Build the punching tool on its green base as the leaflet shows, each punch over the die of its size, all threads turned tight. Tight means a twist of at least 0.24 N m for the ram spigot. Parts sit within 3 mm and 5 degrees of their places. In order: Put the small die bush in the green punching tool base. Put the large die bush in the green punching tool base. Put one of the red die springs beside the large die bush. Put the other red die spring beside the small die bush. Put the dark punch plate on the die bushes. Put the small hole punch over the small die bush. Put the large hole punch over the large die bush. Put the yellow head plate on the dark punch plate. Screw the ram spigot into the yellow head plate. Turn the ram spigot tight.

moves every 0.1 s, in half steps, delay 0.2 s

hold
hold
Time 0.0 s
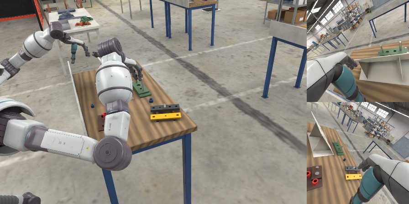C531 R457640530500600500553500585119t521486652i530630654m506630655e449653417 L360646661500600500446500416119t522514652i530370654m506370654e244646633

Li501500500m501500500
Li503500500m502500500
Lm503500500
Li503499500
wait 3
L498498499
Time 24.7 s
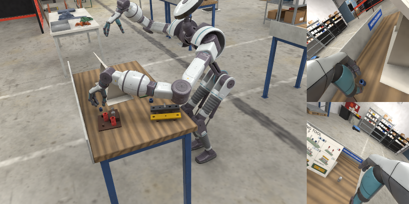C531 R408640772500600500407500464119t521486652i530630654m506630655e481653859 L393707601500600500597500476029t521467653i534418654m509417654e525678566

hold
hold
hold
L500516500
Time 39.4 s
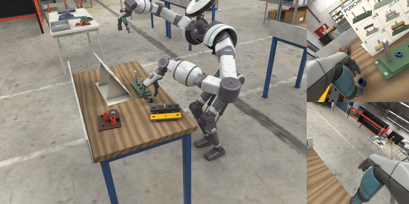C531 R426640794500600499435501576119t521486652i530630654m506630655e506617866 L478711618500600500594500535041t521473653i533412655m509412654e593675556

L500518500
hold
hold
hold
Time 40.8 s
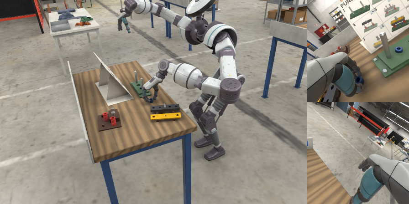C531 R426640794500600499435501576119t521486652i530630654m506630655e506617866 L478715618499600499594501535024t521465653i534421655m509421654e594676556

Lt501493499i500505500m500501500
Lt501490498i500506499m500502499
L500490500t501493498i499504499
L500472500t501492498i499505499m500503499
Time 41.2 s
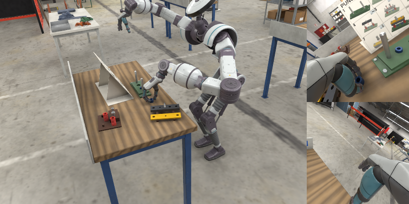C531 R426640794500600499435501576119t521486652i530630654m506630655e506617866 L478715618499600499594501535023t521465653i534422655m509421655e594676556

L499444502t501491498i499506499m499504499
L496416507t501490498i499507498m499504498
L492400517t501489498i499507498m500505498e456468500
L487398527499498498500t501487497i499508498m500505498e440466502
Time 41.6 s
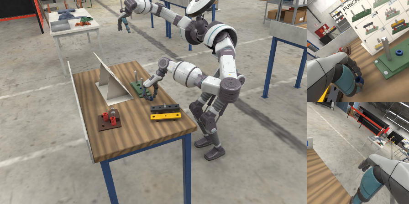C531 R426640794500600499435501576119t521486652i530630654m506630655e506617866 L478707618499600500594501535022t521464653i534422655m509422654e591673556

L481406543t501485496
L473418559
R498502501500502500500 L465436576t502486496i498508497
L458454588i498509497e383488541
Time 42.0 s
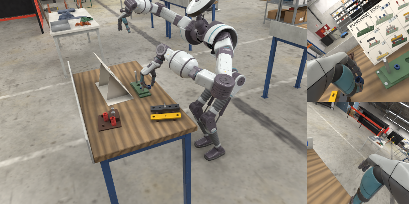C531 R426640794500600499435501576119t521486652i530630654m506630655e506617866 L475686626499600500593501536021t521463653i534422655m509422654e575668558

L456468595e384482547
L456472597e396458543
L458474597e406436543
L458478597e414430542
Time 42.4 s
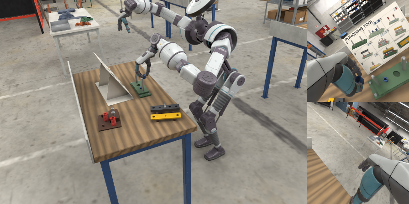C531 R426640794500600500436500577119t521486652i530630654m506630655e506617865 L467676645500600500593500536021t521463653i534422655m509422654e551663568

L459500592e425436544
L463532583e436472545
L471564566e454516538
L479590545e474546526
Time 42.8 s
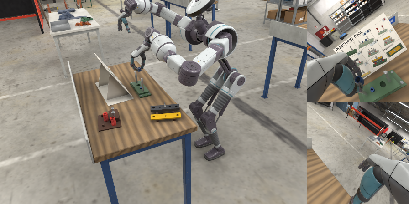C531 R426640794500600499436500577119t521486652i530630654m506630655e506617865 L458674665500600499593500536021t521463653i534422655m509422654e534651578

R501498498 L489600526e492556515
L495602514502502499500e505560505
L498586507e509546502
L501564502
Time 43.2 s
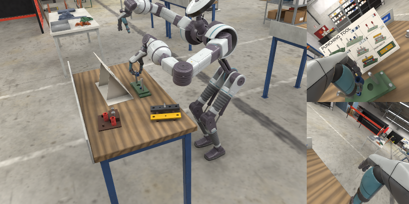C531 R426640794500600499436501577119t521486652i530630654m506630655e506617865 L454696675501600499593499536021t521463653i534422655m509422654e531661583

L502536501501500502500
L502514501
L500502500
hold
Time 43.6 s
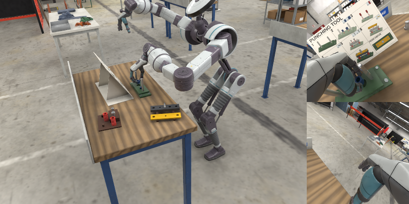C531 R426640794500600499436501577119t521486652i530630654m506630655e506617865 L454706675500600500593500535021t521463653i534422655m509422654e532666583

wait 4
L500502500
L500506500
L500510500
L500512500
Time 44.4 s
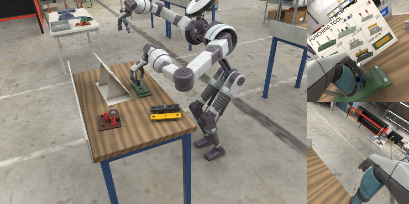C531 R426640794500600499436501577119t521486652i530630654m506630655e506617865 L454706675500600500593500535021t521463653i534422655m509422654e532667583

L500512500
L500510500
L500510500
L500512500
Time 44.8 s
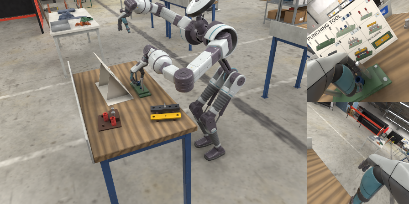C531 R426640794500600499436501577119t521486652i530630654m506630655e506617865 L454708675500600500593500536021t521463653i534422655m509422654e532668583

L500512500
hold
L500502500
hold
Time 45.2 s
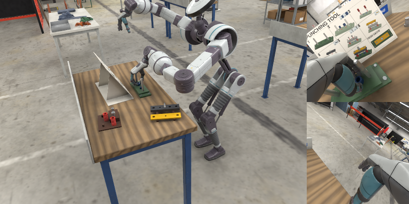C531 R426640794500600499436501577119t521486652i530630654m506630655e506617865 L454711675500600500593500536021t521463653i534422655m509422654e533670583

hold
L500498500t503488497
Lt501495499i499504499m500502499
Lt499500500i500499500m500499500
Lt499500500
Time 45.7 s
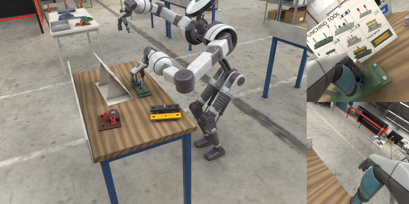C531 R426640794500600499436501577119t521486652i530630654m506630655e506617865 L454711675500600500593500536022t521464653i534422655m509422654e533670583

Lt500501500i500499500m500499500
L500496500t500499500i500501500m500501500
L500478500t500500499i500500499m500499500
L502456499t500504500i500496500m500496500e492470500
